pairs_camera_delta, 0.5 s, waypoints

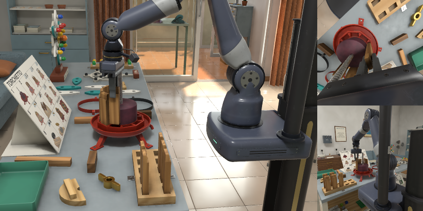R -158 -43 1210, -3 94 34, -18 33 -93, 15. Base. Camera 587, 2 -94 -35

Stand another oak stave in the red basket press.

position x=+1 y=+11 z=+6 rotation rx=+0.0 ry=-0.1 rz=-0.1 grip=-15 | base forward=+0 left=+0 turn_left=+0.0
